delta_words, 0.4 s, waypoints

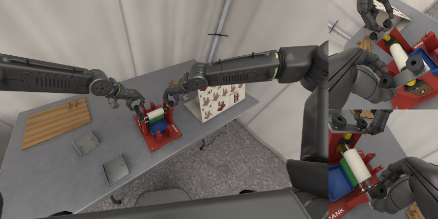R 34 402 381, 2 100 -1, -82 2 58, 31, tips 12 17 104, 20 60 105, 5 61 105, -8 33 52, -18 33 47. L -131 403 352, -1 100 0, -80 -1 -60, 30, tips 14 -18 104, 20 -60 105, 5 -61 105, -8 -33 51, -18 -33 46. Base. Camera 1333, 0 77 64, 100 0 0

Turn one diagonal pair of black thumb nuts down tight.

R up 1 away 2 ccw 38 tipleft 1 close 1t501502500i500500500m500500500r500500503l500500503 L right 1 up 1 near 1 ccw 38 tipright 1t499499500i500500500m500501500r500500504l500500504 B500500500
